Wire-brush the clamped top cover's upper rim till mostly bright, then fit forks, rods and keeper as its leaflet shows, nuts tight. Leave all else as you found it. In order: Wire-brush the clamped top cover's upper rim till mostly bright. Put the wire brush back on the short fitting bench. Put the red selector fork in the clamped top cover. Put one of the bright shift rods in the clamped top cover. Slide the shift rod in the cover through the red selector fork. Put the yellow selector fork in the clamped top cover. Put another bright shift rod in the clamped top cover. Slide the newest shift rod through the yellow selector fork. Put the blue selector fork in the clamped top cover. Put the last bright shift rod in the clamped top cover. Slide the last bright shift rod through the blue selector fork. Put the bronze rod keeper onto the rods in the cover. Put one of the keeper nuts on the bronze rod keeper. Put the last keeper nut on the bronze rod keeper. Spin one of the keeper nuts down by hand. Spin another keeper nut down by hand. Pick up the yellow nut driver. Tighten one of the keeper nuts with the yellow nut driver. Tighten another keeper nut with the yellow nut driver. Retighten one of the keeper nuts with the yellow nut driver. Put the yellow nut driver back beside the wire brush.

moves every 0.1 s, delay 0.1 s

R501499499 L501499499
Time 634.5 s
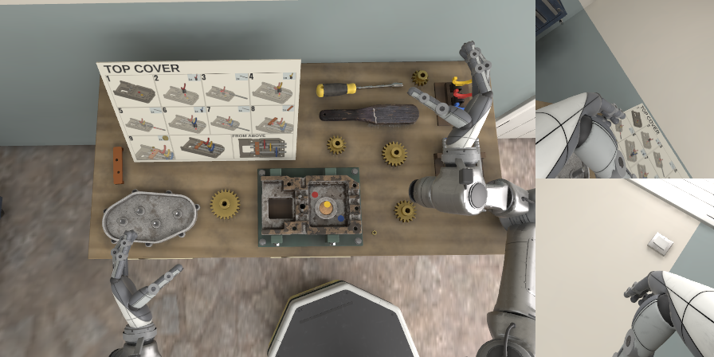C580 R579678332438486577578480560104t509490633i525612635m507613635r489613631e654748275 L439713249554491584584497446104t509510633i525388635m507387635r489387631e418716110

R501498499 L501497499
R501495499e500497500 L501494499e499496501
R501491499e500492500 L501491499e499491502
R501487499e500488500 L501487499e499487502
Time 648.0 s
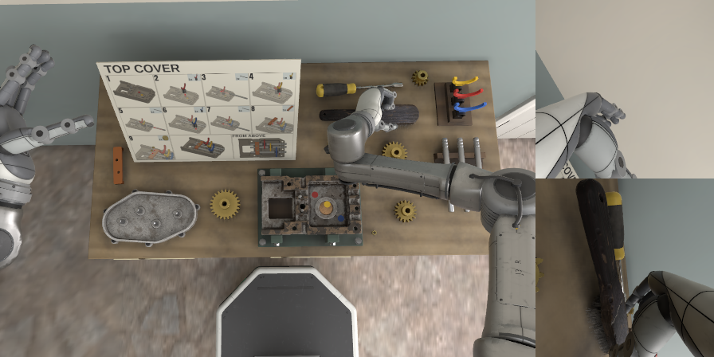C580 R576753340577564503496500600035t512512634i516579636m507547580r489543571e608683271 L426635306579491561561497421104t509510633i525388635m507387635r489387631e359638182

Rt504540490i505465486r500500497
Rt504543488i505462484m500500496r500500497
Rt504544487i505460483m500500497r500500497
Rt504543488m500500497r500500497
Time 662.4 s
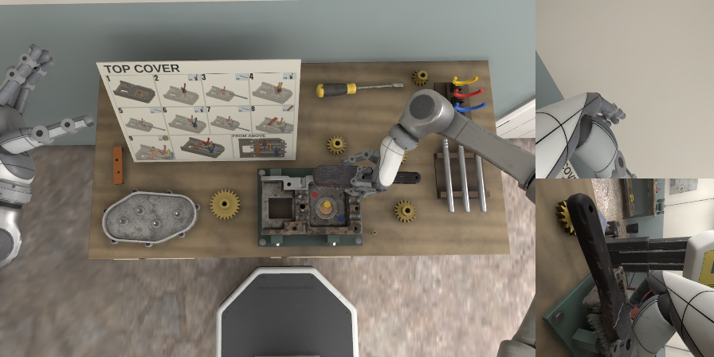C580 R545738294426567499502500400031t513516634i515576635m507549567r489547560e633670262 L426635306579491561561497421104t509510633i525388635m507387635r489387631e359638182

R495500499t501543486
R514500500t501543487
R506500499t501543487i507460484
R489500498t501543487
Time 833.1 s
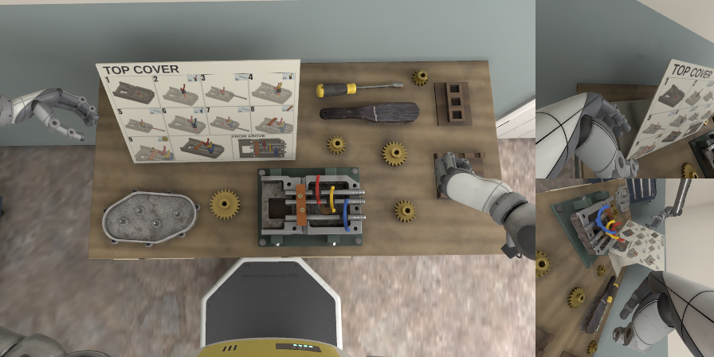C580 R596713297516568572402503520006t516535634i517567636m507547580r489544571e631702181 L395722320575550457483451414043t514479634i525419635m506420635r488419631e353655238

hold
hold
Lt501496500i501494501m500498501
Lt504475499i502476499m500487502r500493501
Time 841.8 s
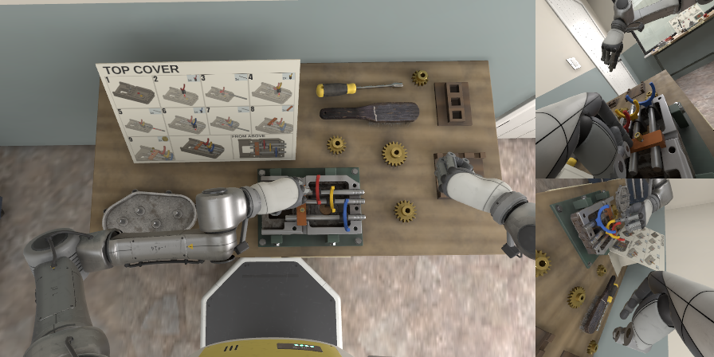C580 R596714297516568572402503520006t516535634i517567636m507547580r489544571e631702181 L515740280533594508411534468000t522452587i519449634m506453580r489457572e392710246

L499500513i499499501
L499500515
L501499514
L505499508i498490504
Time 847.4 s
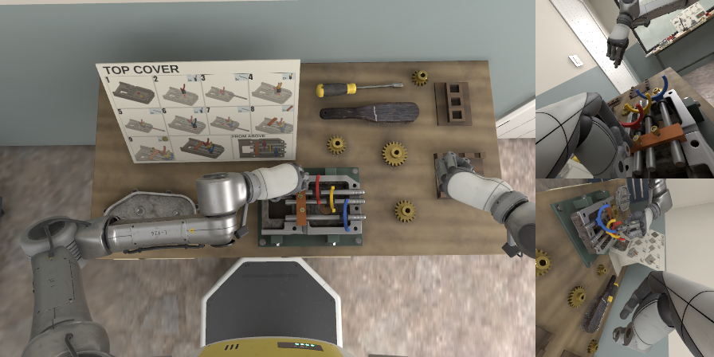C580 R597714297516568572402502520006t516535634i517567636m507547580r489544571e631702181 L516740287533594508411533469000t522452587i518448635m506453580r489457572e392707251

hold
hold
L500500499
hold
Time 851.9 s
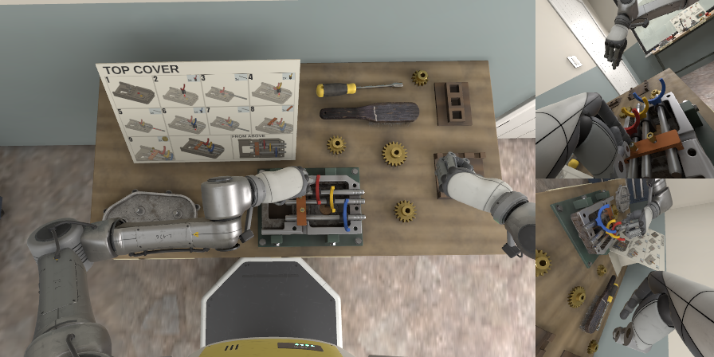C580 R597714297516568572402502520006t516535634i517567636m507547580r489544571e631702181 L518740285533594508411534469000t522452587i518447635m506453580r489457572e395709250

L498500486i500502499
L498500486i501503499
L494500490i501507498
L491499497
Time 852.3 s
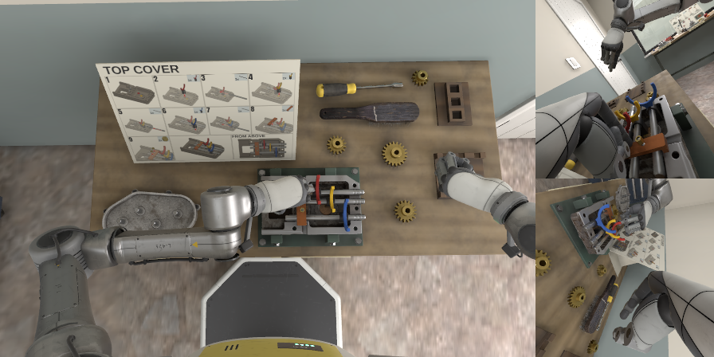C580 R597714297516568572402502520006t516535634i517567636m507547580r489544571e631702181 L518740280533594508411533468000t522452587i518446635m506453580r489457572e395711247

L492499504i500502500
L496499508i500499500
L499499510
L500499513i499498501
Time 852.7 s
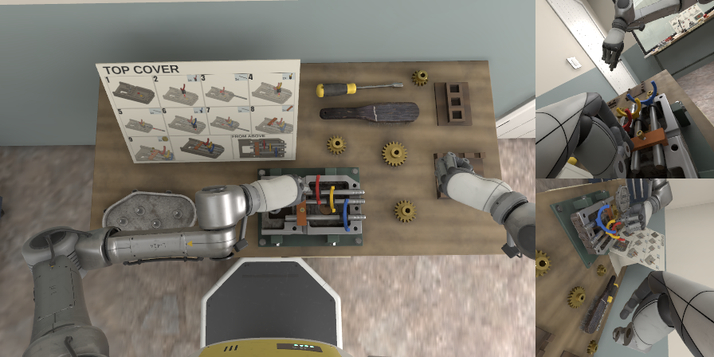C580 R597714297516568572402503520006t516535634i517567636m507547580r489544571e631702181 L515740282533594508411533469000t522453587i520453633m506453580r489457572e392710247

L500499514i499493502
L501499514i498491503
L505499509
L508500501
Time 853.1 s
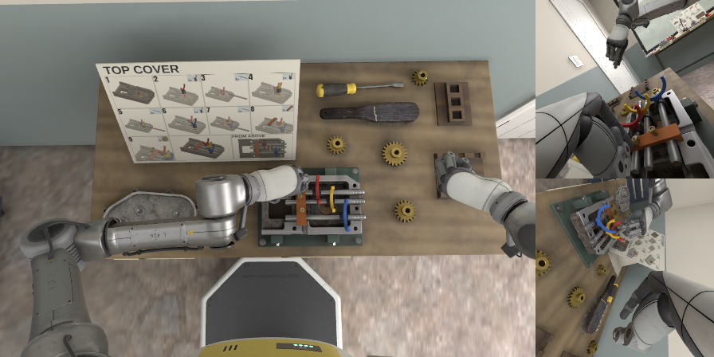C580 R596714297516568572402503520006t516535634i517567636m507547580r489544571e631702181 L515740287533594508411534469000t522452587i519451633m506453580r489457572e392707250

L506499494i500501500
L502499490
L499499488
L498499488
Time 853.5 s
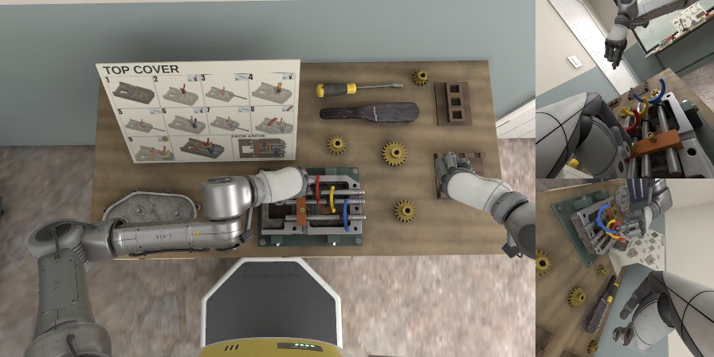C580 R597714297516568572402503520006t516535634i517567636m507547580r489544571e631702181 L518740285533594508411534468000t522452587i518446635m506453580r489457572e395709250

L499499486
L498499486
L494500490i501506498
L490500497
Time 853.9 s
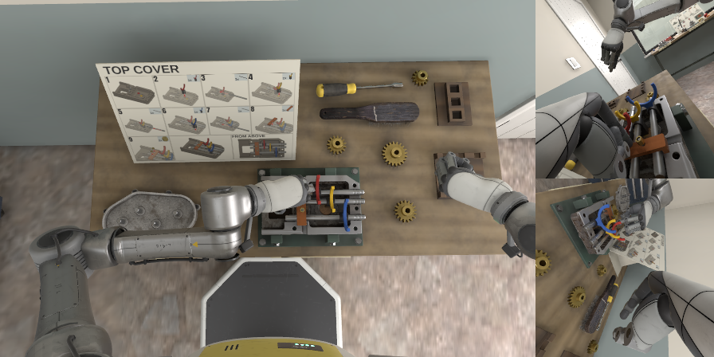C580 R597714297516568572402502520006t516535634i517567636m507547580r489544571e631702181 L518740280533594508411533468000t522452587i518448635m506453580r489457572e395711247

L492499503i500501500
L496499508i500499501
L500499510
L500499512i499496502
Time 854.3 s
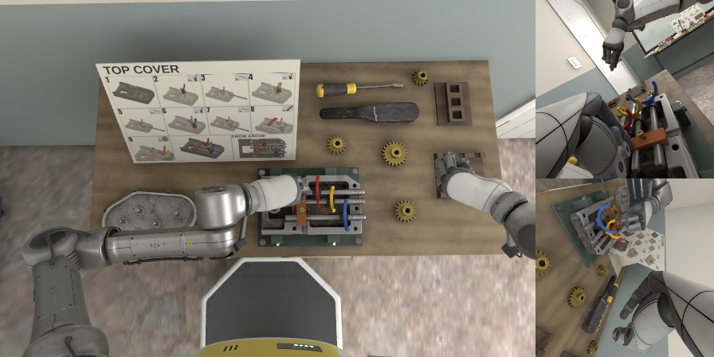C580 R596714297516568572402503520006t516535634i517567636m507547580r489544571e631702181 L515740282533594508411534468000t522452587i520454632m506453580r489457572e392710247

L500499513i499495502
L501499513e501492513
L505499509
L509500502i499494502
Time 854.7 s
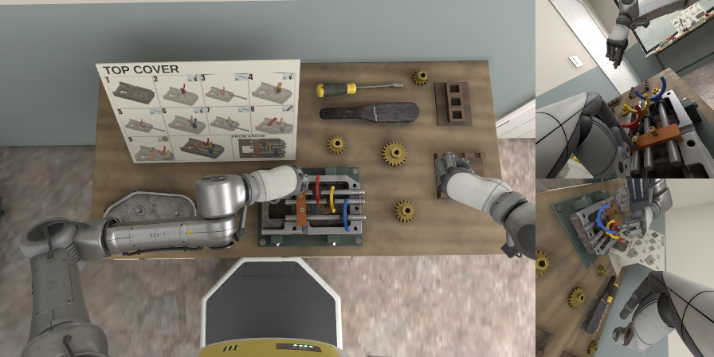C580 R596714297516568572402503520006t516535634i517567636m507547580r489544571e631702181 L515740287533594508411534469000t522453587i519451634m506453580r489457572e392707251

L506499495i499497501
L502499490
L499499488
L498499487i500501500
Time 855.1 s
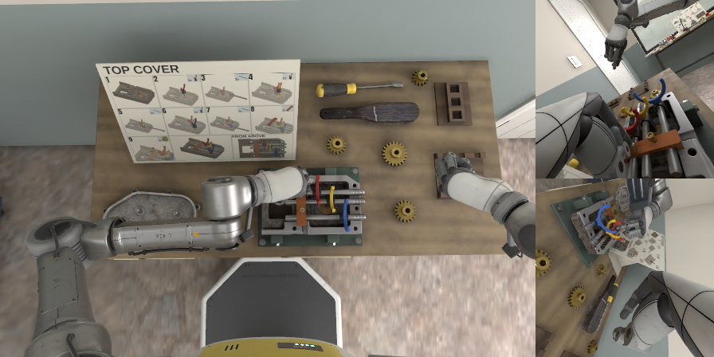C580 R597714297516568572402502520006t516535634i517567636m507547580r489544571e631702181 L518740285533594508411533468000t522452587i518447635m506453580r489457572e395708251

L498500486
L498500486
L494499491
L491499497i501504499
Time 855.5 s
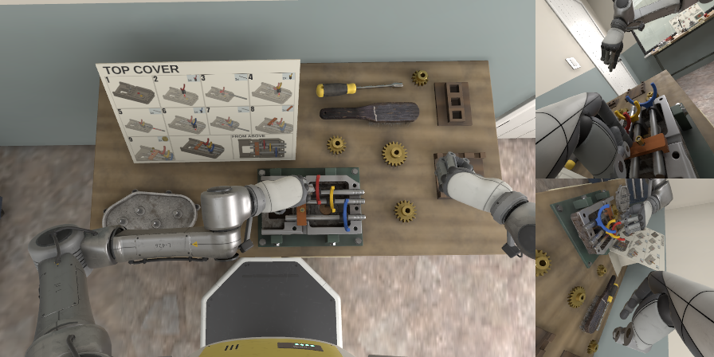C580 R597714297516568572402502520006t516535634i517567636m507547580r489544571e631702181 L518740280533594508411534468000t522452587i518447635m506453580r489457572e394711248

L492499503i500501500
L496499507
L499499510
L499500514
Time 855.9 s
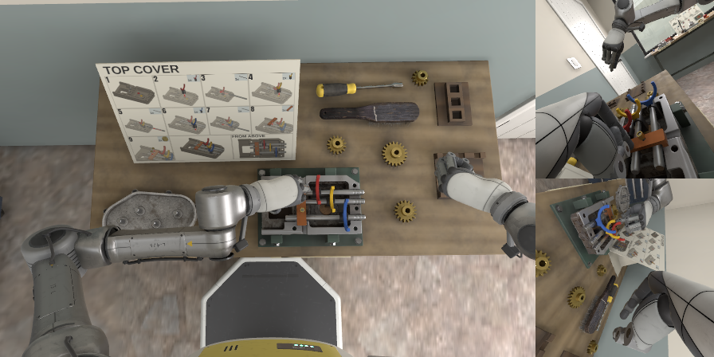C580 R597714297516568572402503520006t516535634i517567636m507547580r489544571e631702181 L515740281533594507411534469000t522452587i520453633m506453580r489457572e392709247

L499500515i499493503
L500500514
L501499508i498490504
Li499496501
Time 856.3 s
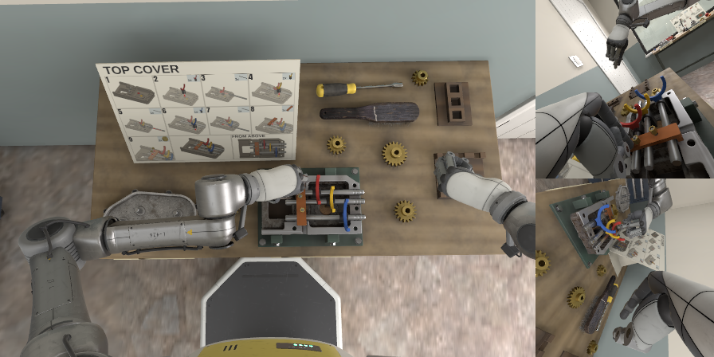C580 R596714297516568572402503520006t516535634i517567636m507547580r489544571e631702181 L515740287533594508411534469000t522453587i519449634m506453580r489457572e392707251

L499499499i500499500
hold
L499499499
L503499499i499498501
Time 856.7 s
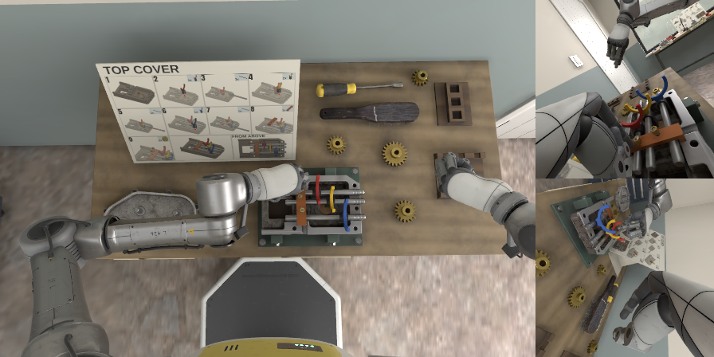C580 R597714297516568572402503520006t516535634i517567636m507547580r489544571e631702181 L515740287533594508411534468000t522453587i519450634m506453580r489457572e392706252

L507499498
L507499494
L503499490
L499499488
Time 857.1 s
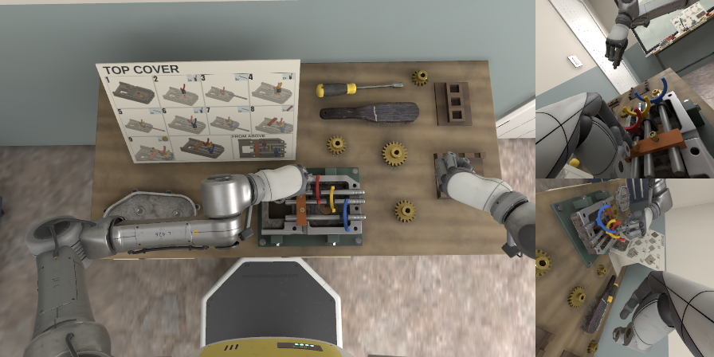C580 R597714297516568572402503520006t516535634i517567636m507547580r489544571e631702181 L518740287533594508411533468000t522452587i519448634m506453580r489457572e395708252

L498500487i500501500
L498500486i500503499
L498499486i501505499
L494499491i501506498
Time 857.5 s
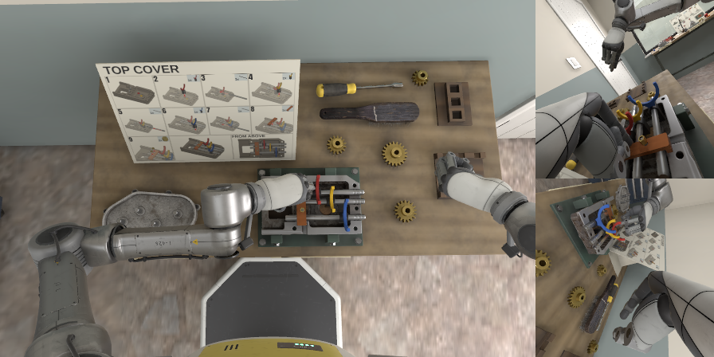C580 R597714297516568572402502520006t516535634i517567636m507547580r489544571e631702181 L518740281533594508411534468000t522452587i518445635m506453580r489457572e394710248

L491499497
L492500503i500499500
L496500507
L499499510i500499500
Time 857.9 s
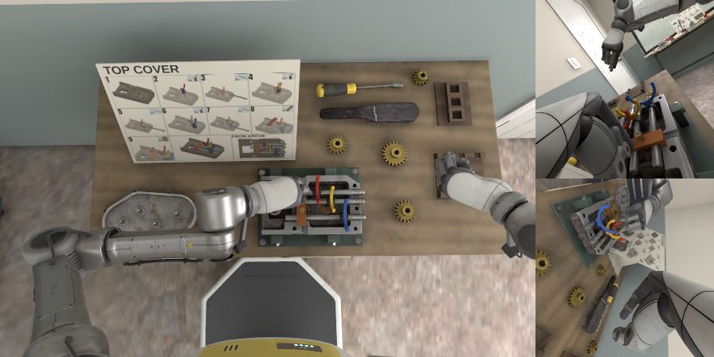C580 R596714297516568572402503520006t516535634i517567636m507547580r489544571e631702181 L515740281533594508411534468000t522452587i519450633m506453580r489457572e392710247

L500499512i499497502
L500499514
L500499513
L505499508i498489504
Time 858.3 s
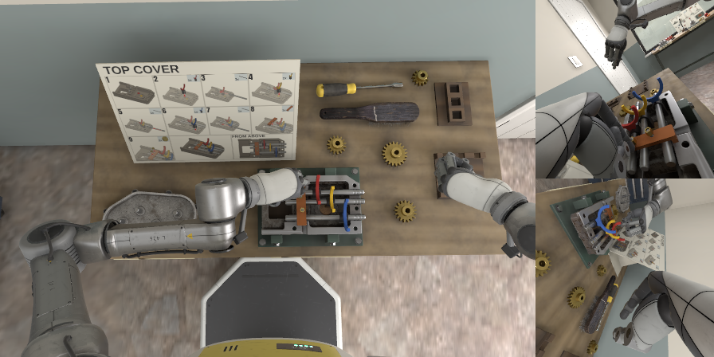C580 R596714297516568572402503520006t516535634i517567636m507547580r489544571e631702181 L515740285533594508411533468000t522452587i520458630m506453580r489457572e392707250

L508500501i499495502
L506499495i500501500
L502499490
L499499488i500501500
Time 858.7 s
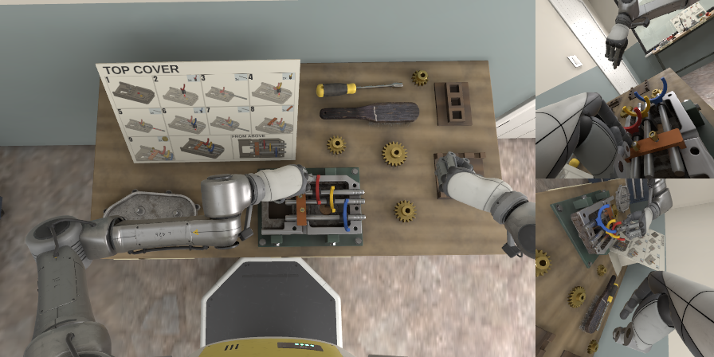C580 R597714297516568572402502520006t516535634i517567636m507547580r489544571e631702181 L518740287533594508411533468000t522452587i518447635m506453580r489457572e394708252

L498500487
L499500485i500503499
L498499485i501505498
L494499491i501506498
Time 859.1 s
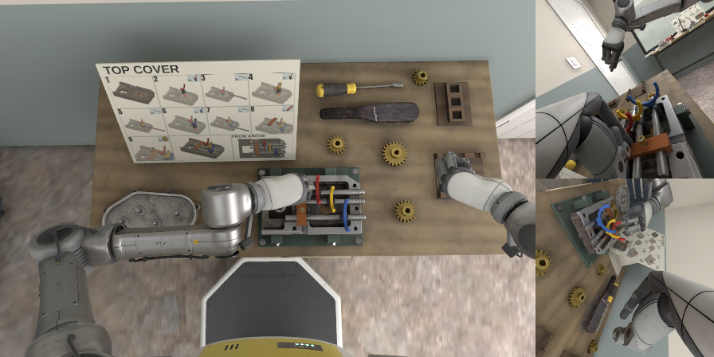C580 R597714297516568572402502520006t516535634i517567636m507547580r489544571e631702181 L518740281533594508411534468000t522452587i518447635m506453580r489457572e395710248

L490499497i500501500
L492500504
L496500508i500498501
L499499510i500498501
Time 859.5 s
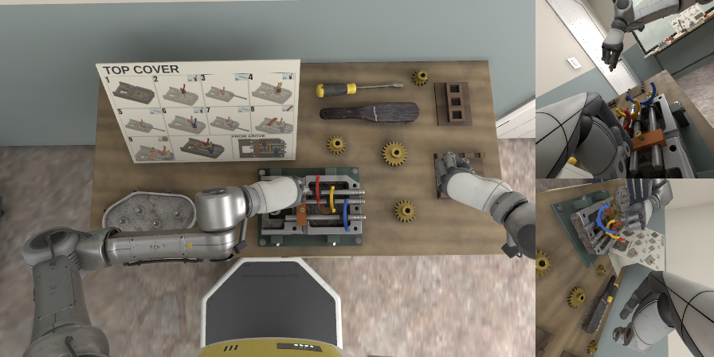C580 R596714297516568572402503520006t516535634i517567636m507547580r489544571e631702181 L515740281533594508411534468000t522452587i519451634m506453580r489457572e392710246

L500499511
L500499513
L501500513
L505500509i498492503
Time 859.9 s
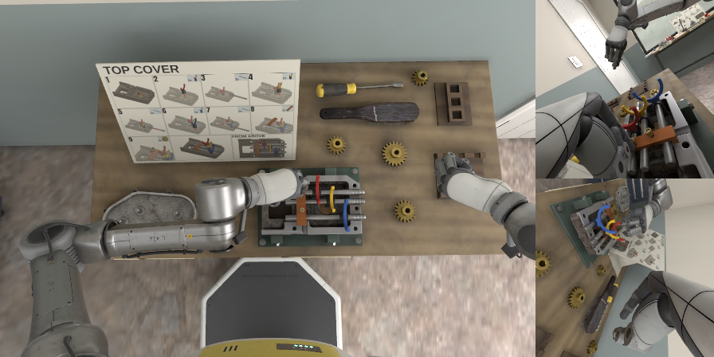C580 R596714297516568572402503520006t516535634i517567636m507547580r489544571e631702181 L515739285533594508411533469000t522453587i520457631m506453580r489457572e392707250

L508500501i499495502
L506499494i500499501
L502499490
L499499488
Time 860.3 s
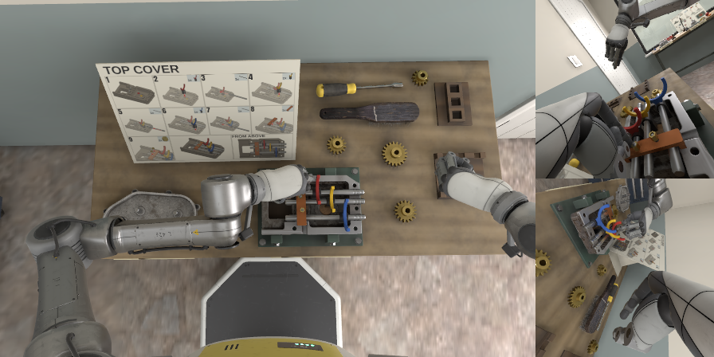C580 R597714297516568572402502520006t516535634i517567636m507547580r489544571e631702181 L518740287533594508411533468000t522452587i519447635m506453580r489457572e395708251

L498500487i499499500
L498500486
L498499487i500504499
L495499491i501505499
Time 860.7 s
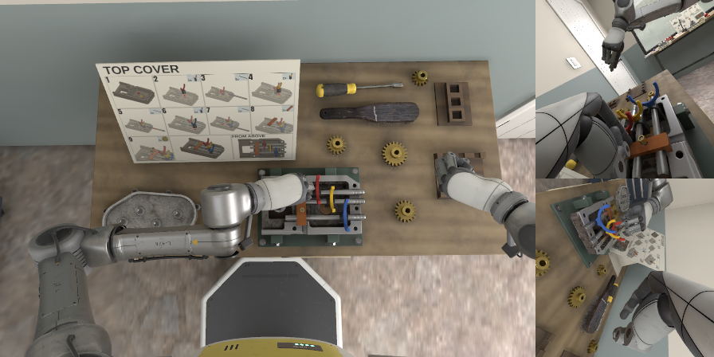C580 R597714297516568572402503520006t516535634i517567636m507547580r489544571e631702181 L518740282533594508411534468000t522452587i518443636m506453580r489457572e394710248

L491499497i501505499
L492499503i500502499
L496499508
L499499510
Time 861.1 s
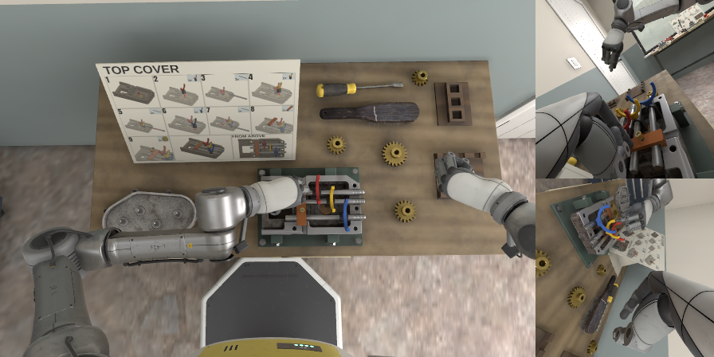C580 R596714297516568572402503520006t516535634i517567636m507547580r489544571e631702181 L515740281533594508411534468000t522452587i519450634m506453580r489457572e392710246

L500500512
L500500513
L500500513i499492503
L504501509i498489505
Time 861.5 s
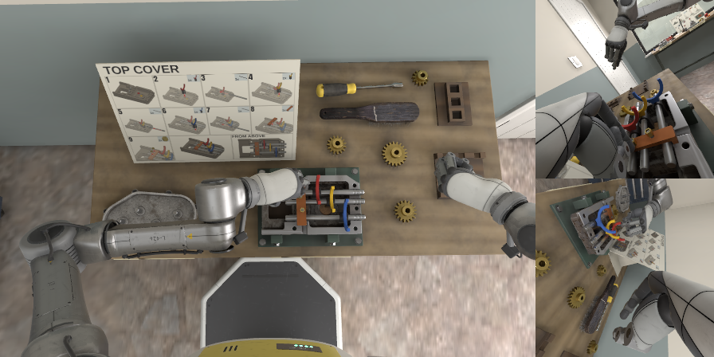C580 R596714297516568572402503520006t516535634i517567636m507547580r489544571e631702181 L515739285533594508411534469000t522452587i520457630m506453580r489457572e392708250

L508500502i499494502
L507499494i500500501
L503498490i500502500
L499499488
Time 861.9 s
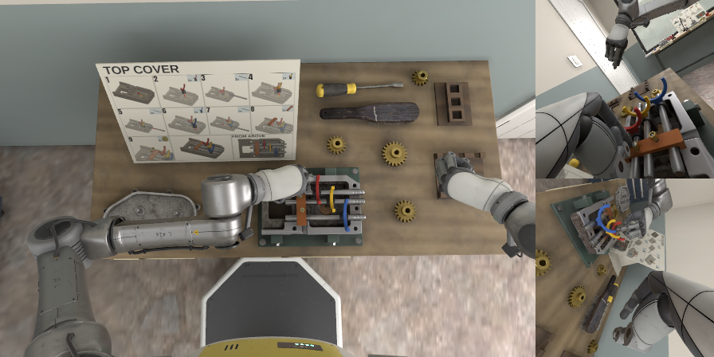C580 R597714297516568572402502520006t516535634i517567636m507547580r489544571e631702181 L518740286533594508411533468000t522452587i518446635m506453580r489457572e395708251

L498500487
L498500486i500502499
L498499487
L494499491
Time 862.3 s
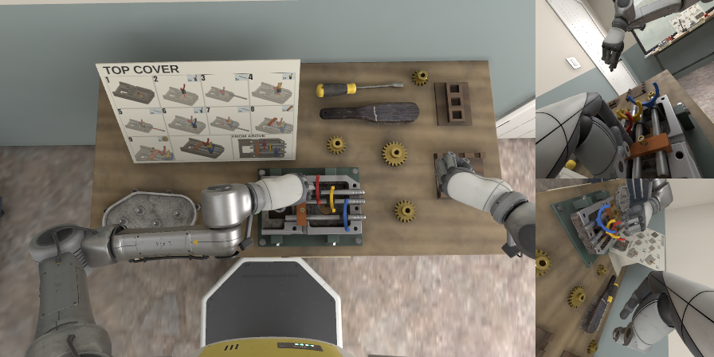C580 R597714297516568572402502520006t516535634i517567636m507547580r489544571e631702181 L518740281533594508411533468000t522452587i518445635m506453580r489457572e395710248

L491499497i500503499
L492499503i500502500
L496499508i500501500
L499499510i500501500
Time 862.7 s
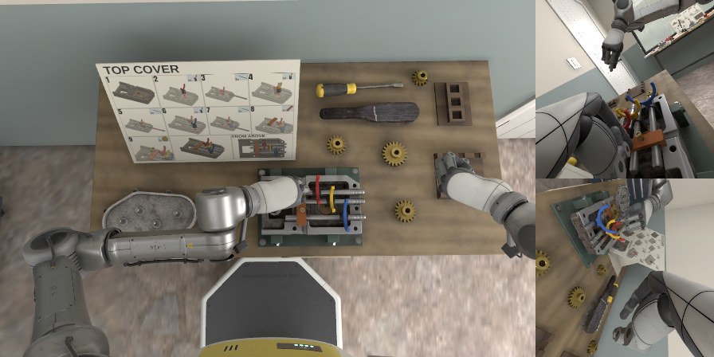C580 R596714297516568572402503520006t516535634i517567636m507547580r489544571e631702181 L515740280533594508411534468000t522452587i519448634m506453580r489457572e392710246

L500500512i499497501
L500500513i499494502
L500500513i499494502
L505500510i498489504
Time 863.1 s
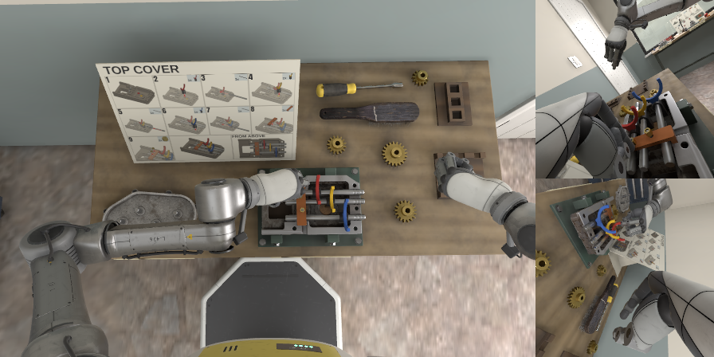C580 R596714297516568572402503520006t516535634i517567636m507547580r489544571e631702181 L515740285533594508411533469000t522454587i520455632m506453580r489457572e392708249

L509500502i499492503
L507499495i500497501
L502499490
L499499488i500501500
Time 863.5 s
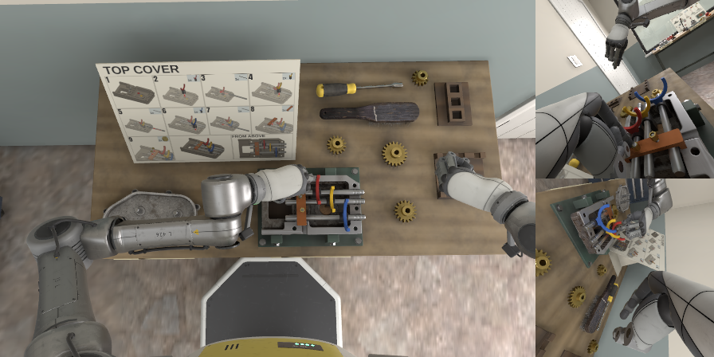C580 R597714297516568572402502520006t516535634i517567636m507547580r489544571e631702181 L518740287533594508411533468000t522452587i519447635m506453580r489457572e395708251

L498499487
L498500485i500503499
L498499486i500504499
L494500490i500504499
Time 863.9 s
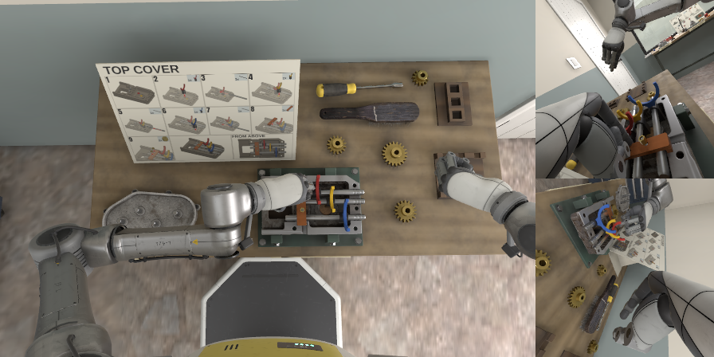C580 R597714297516568572402502520006t516535634i517567636m507547580r489544571e631702181 L518740281533594508411534468000t522452587i518445636m506453580r489457572e395711248

L491499497i500503499
L492499504i500501500
L496499508
L499500510
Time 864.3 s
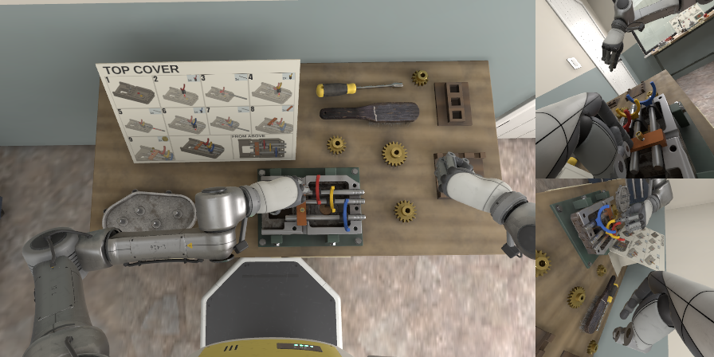C580 R596714297516568572402503520006t516535634i517567636m507547580r489544571e631702181 L515740281533594508411534468000t522452587i519450634m506453580r489457572e392710246

L500500512
L500500513i499497501
L500499513i499495502e500491512
L501499510
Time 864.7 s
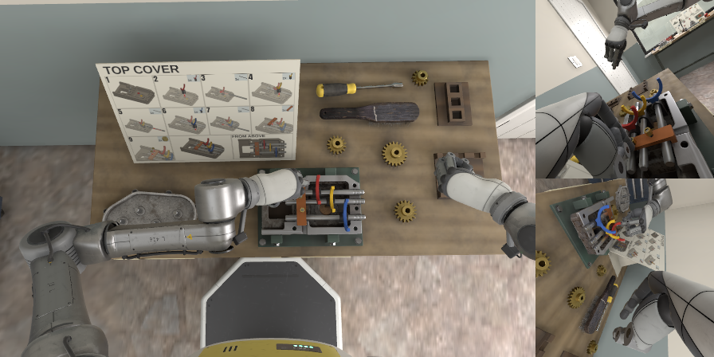C580 R596714297516568572402503520006t516535634i517567636m507547580r489544571e631702181 L515740285533594508411533469000t522453587i520455632m506453580r489457572e392708249

Li499495502
hold
hold
Li500499500
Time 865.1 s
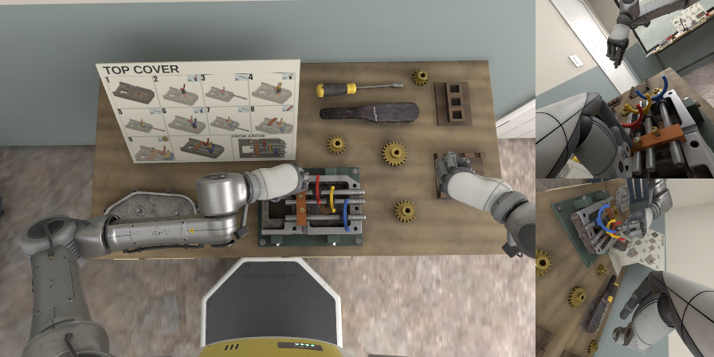C580 R597714297516568572402502520006t516535634i517567636m507547580r489544571e631702181 L516740287533594508411533468000t522452587i519449634m506453580r489457572e392706252

hold
L501500500
L506500499i500498501
L507500496
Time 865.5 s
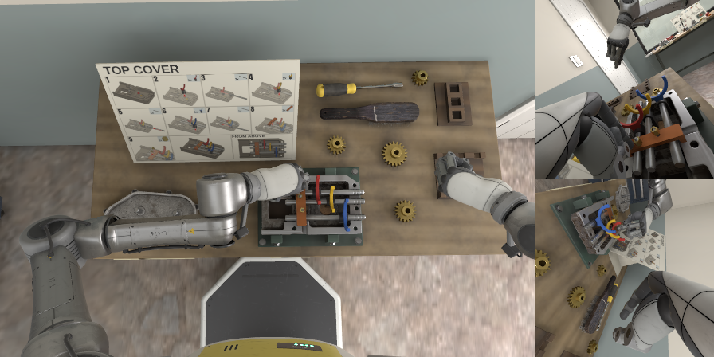C580 R597714297516568572402503520006t516535634i517567636m507547580r489544571e631702181 L516740287533594508411533468000t522453587i519450634m506453580r489457572e393706252

L504500492
L500499489
L499499488
L499499486
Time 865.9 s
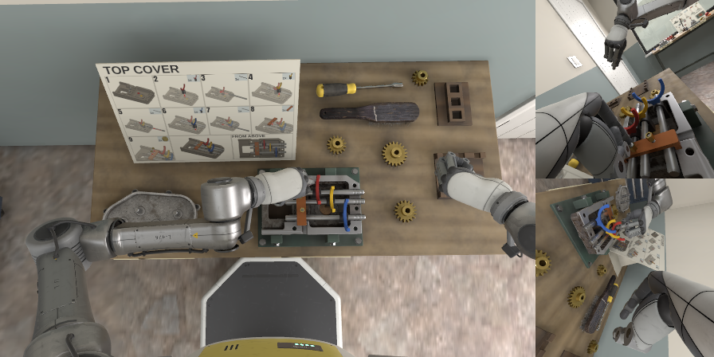C580 R597714297516568572402502520006t516535634i517567636m507547580r489544571e631702181 L518740285533594508411533468000t522452587i518445636m506453580r489457572e394708251

L499499485i500505498
L496499488i500506498
L491500494i500504499
L491500500i500499500
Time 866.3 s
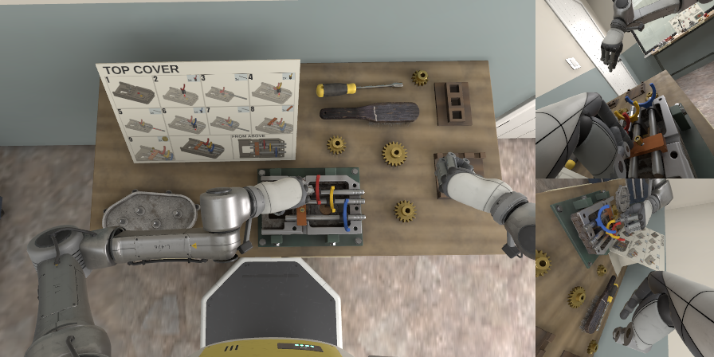C580 R597714297516568572402502520006t516535634i517567636m507547580r489544571e631702181 L517740280533594508411534468000t522452587i519451634m506453580r489457572e394710247

L494499506i500498501
L498499509
L499499511i500501500
L500500512i499497501
